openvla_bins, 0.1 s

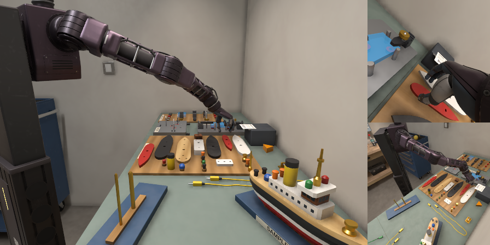R 199 35 1036, 3 97 26, 100 -2 -4, 36, tips 13 15 105, 20 64 106, 5 64 105, -9 33 55, -18 33 50. Base. Camera 357, -1 -97 -26

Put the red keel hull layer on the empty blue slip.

128 128 128 128 128 129 116 128 128 128 128 128 128 128 128 128 128 128 128 128 128 128 128 128 128
